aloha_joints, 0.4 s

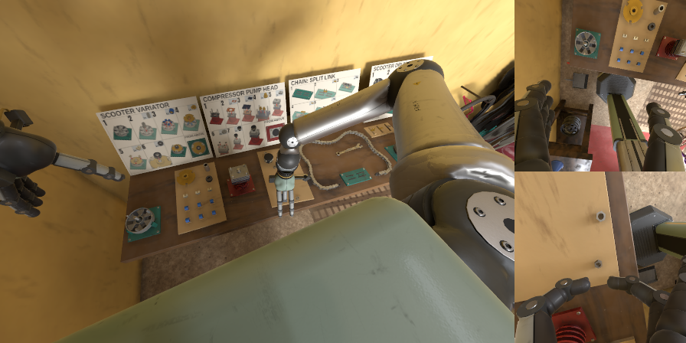R joints 90 48 -126 117 -58 -12 -8, 383 -252 58, -6 1 -100, -95 30 6, 20, tips 0 -22 129, 23 102 129, 0 16 130, -23 102 129. L joints 152 45 -130 126 -74 38 -109, 415 249 422, 0 0 -100, 0 -100 0, 126, tips 0 76 145, 23 -74 147, 0 -74 147, -23 -74 147. Torso joints 864. Base. Head -23 57. Camera 119 -28 737, 50 -21 -84, -39 -92 0
[2.656, 0.789, -2.273, 2.200, -1.285, 0.655, -1.901, 1.00, 0.000, 0.076, 0.145, 0.023, -0.074, 0.147, 0.000, -0.074, 0.147, -0.023, -0.074, 0.147, 1.570, 0.846, -2.192, 2.046, -1.021, -0.214, -0.136, 0.16, 0.000, -0.022, 0.129, 0.023, 0.102, 0.129, 0.000, 0.016, 0.130, -0.023, 0.102, 0.129, 0.864, 0.000, 0.000, 0.000, -0.399, 0.992]

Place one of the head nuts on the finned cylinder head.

[2.654, 0.791, -2.274, 2.203, -1.283, 0.652, -1.899, 1.00, 0.000, 0.076, 0.145, 0.023, -0.074, 0.147, 0.000, -0.074, 0.147, -0.023, -0.074, 0.147, 1.483, 0.849, -2.141, 1.999, -1.021, -0.247, -0.174, 0.15, 0.000, -0.019, 0.129, 0.023, 0.102, 0.129, 0.000, 0.017, 0.131, -0.023, 0.102, 0.130, 0.866, 0.000, 0.000, 0.000, -0.398, 0.992]
